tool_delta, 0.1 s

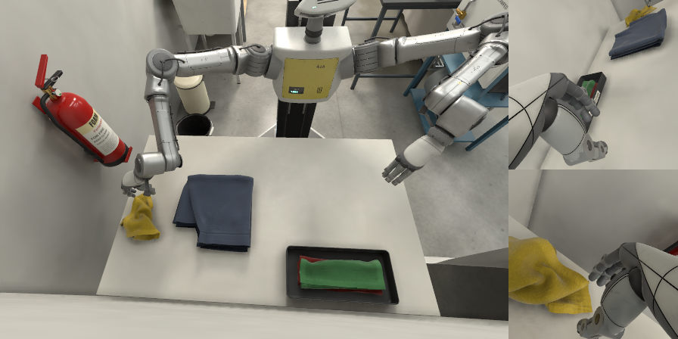R -482 853 377, -2 100 0, -100 -2 2, 62, tips 12 12 134, 25 90 136, 6 90 135, -11 90 131. L 423 697 368, -8 99 -6, 80 10 59, 40, tips 14 -23 134, 25 -79 135, 7 -79 135, -11 -79 131. Base. Camera 919, -4 87 49, 100 4 0

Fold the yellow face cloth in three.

R501503501500500500504t500497500i500503500m500503500r500503500 L500500500500500500499t500500500m500500500 B500500500
